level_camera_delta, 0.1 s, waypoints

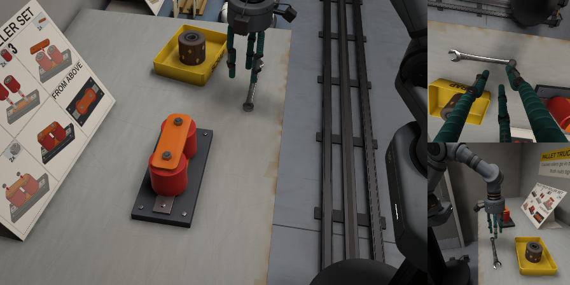R 83 674 870, -1 100 -1, 64 0 -77, 48. Base. Camera 757, 1 73 68, 100 -1 0

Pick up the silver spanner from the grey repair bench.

R513518520501452500500 B500500500
